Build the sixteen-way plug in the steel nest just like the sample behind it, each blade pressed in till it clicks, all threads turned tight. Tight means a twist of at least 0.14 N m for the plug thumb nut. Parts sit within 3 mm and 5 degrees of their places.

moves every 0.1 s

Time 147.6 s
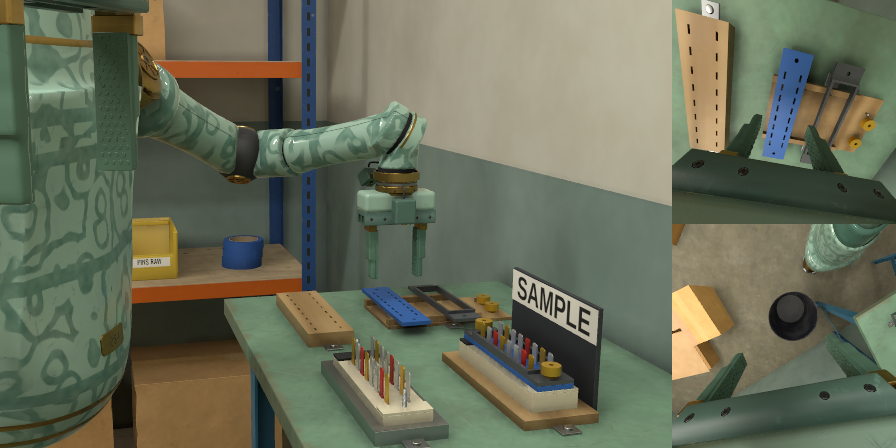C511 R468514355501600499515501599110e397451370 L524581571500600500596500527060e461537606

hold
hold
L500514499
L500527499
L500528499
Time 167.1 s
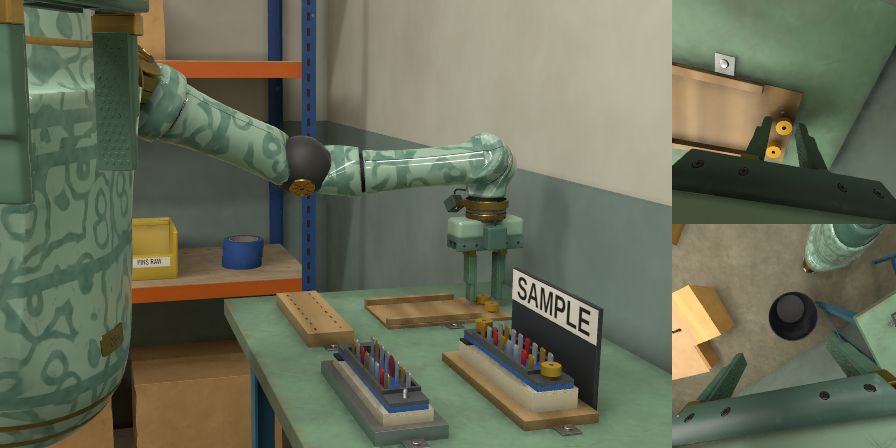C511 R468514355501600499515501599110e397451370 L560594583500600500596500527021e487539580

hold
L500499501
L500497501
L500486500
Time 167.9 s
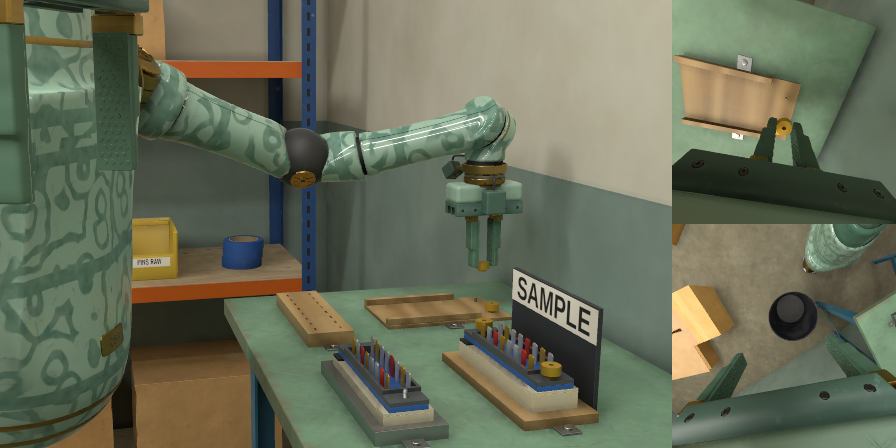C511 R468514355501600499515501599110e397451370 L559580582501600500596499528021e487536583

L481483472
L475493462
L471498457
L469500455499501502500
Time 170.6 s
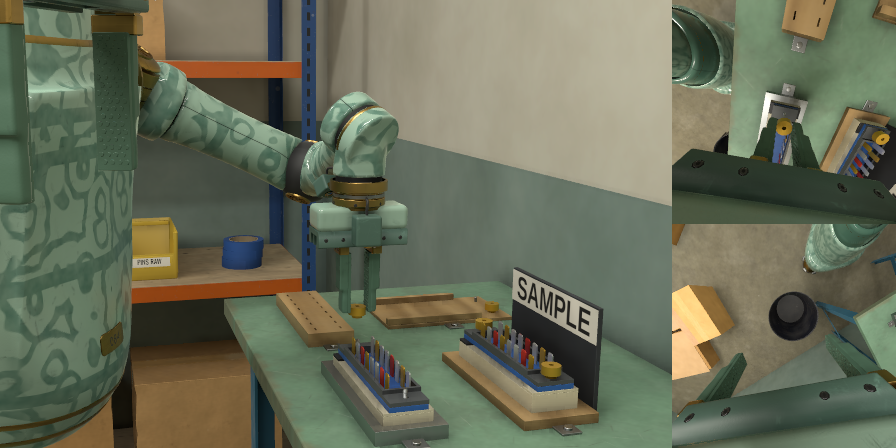C511 R468514355501600499515501599110e397451370 L508575505500600500596500527021e490540573

L500507500
L501515500
L500516500
L500512500
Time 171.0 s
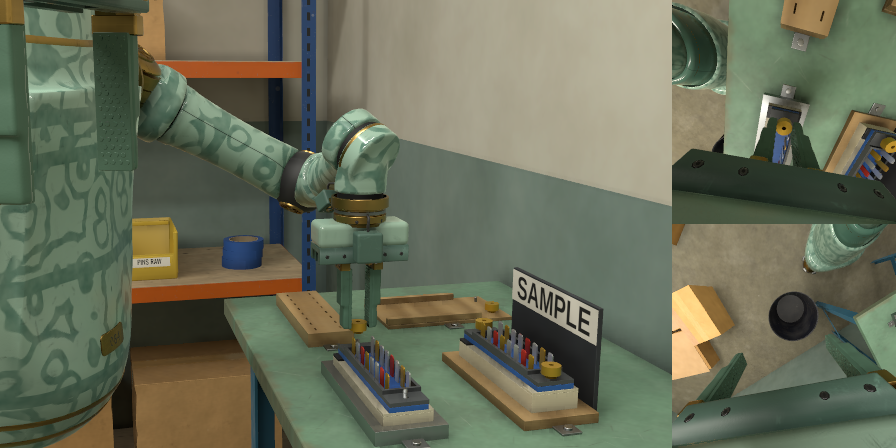C511 R468514355501600499515501599110e397451370 L508581505500600500596500527021e488544573

L500508500
L499506500
L499506500
L500505500
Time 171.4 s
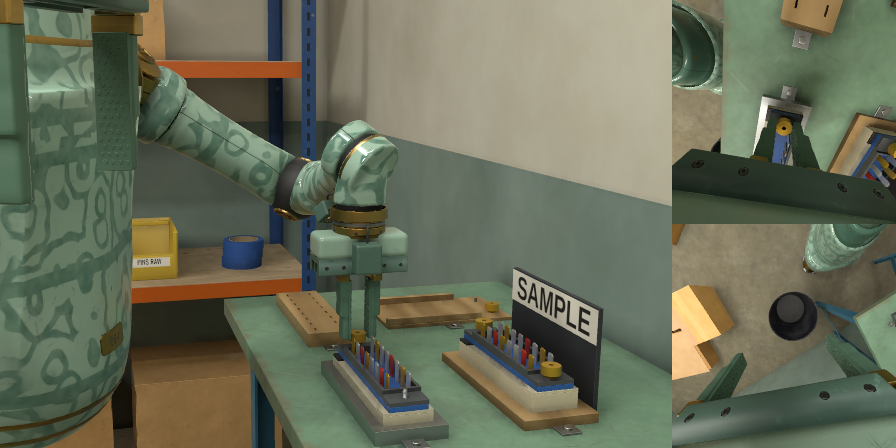C511 R468514355501600499515501599110e397451370 L508584505500600500596500527021e486547572

hold
hold
hold
L500501500500522500500
L500501500500544500500
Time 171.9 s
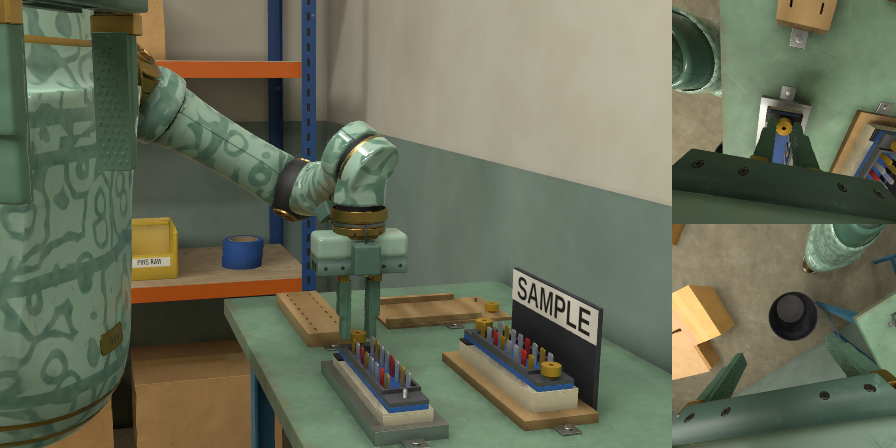C511 R468514355501600499515501599110e397451370 L508584505500600500599500515021e486547572

L500501500500552500500e499503499
L500500500500552500500
L500500500500553500500e499502499
L500501500500551500500
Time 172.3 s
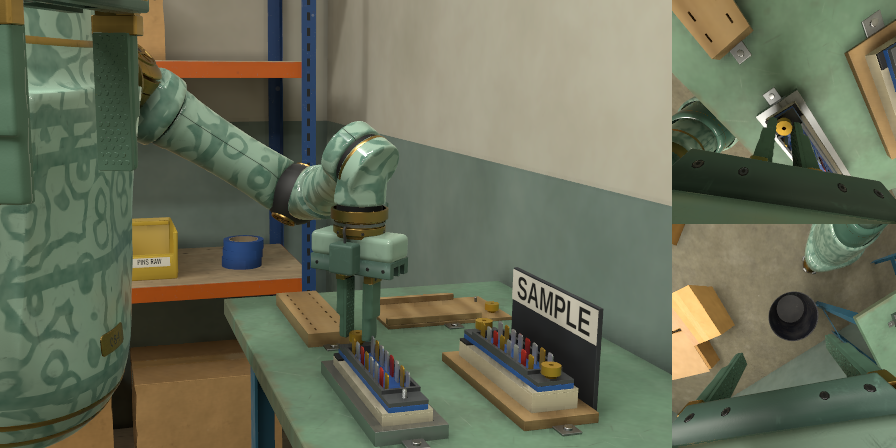C511 R468514355501600499515501599110e397451370 L508584505500600500580500440021e486549571

L500500500500538500500e499502499
L500500500500524500500e501498501
L500500500500518500500e502496502
L500500500500517500500
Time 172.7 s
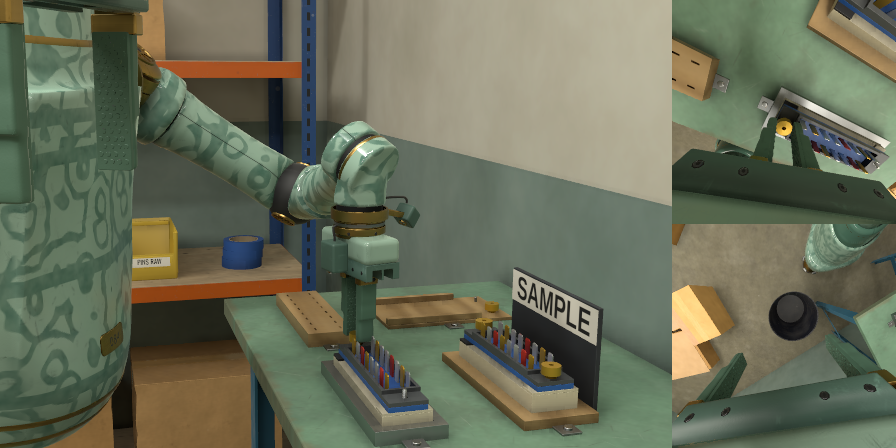C511 R468514355501600499515501599110e397451370 L508584505500600500546500411021e486548572

L500500500500517500500
L500500500500520500500
L500500500500532500500e500500501
L500501500500545500500e501498502
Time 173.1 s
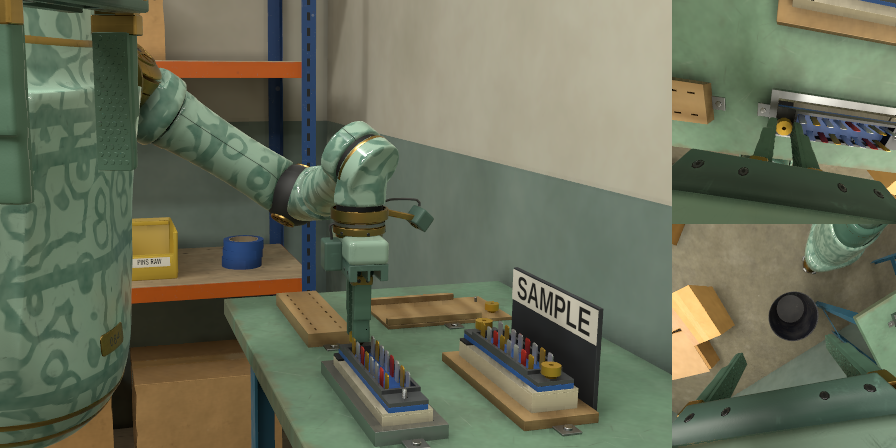C511 R468514355501600499515501599110e397451370 L508584505500600500512500401021e486549571

L500500500500551500500
L499500500500550500500e498502500
L499500500500538500500e500499501
L499500500500525500500
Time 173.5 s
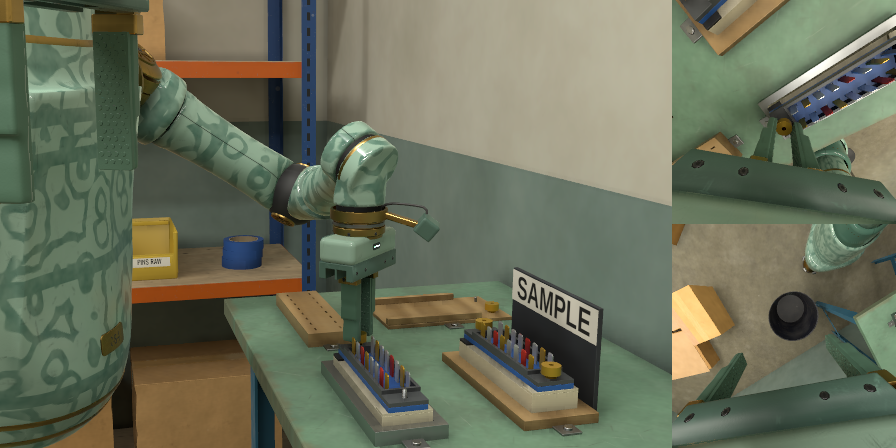C511 R468514355501600499515501599110e397451370 L508584505500600500446500416021e486549571

L500500500500518500500
L500500500500517500500
L500500500500518500500e500500501
L499500500500520500500e501497502
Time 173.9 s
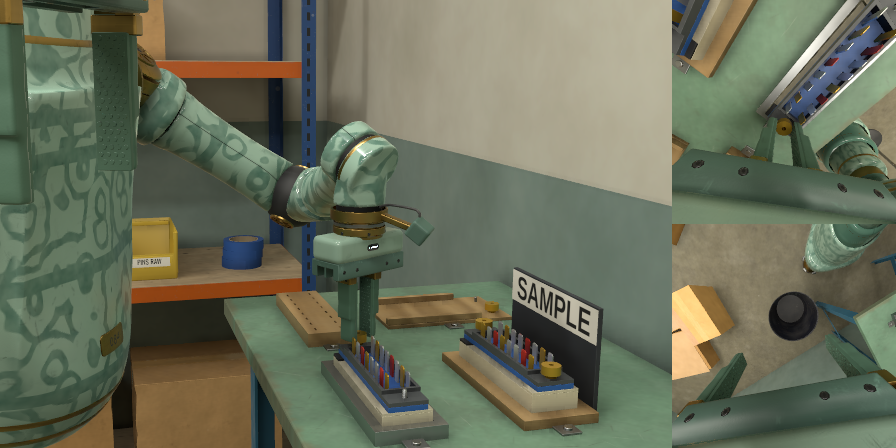C511 R468514355501600499515501599110e397451370 L508584505500600500427500431021e485549571

L499500500500532500500
L500500500500545501500e500500500
L500500500500551500500
L500501500500548500510
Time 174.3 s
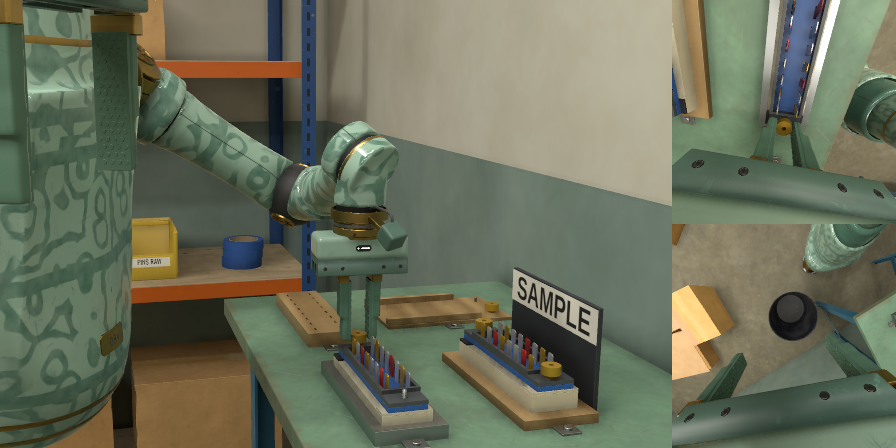C511 R468514355501600499515501599110e397451370 L508584505500600500401500489021e485549571

L500501500500530500508
L500500500500511500500
hold
L500498500500495500500
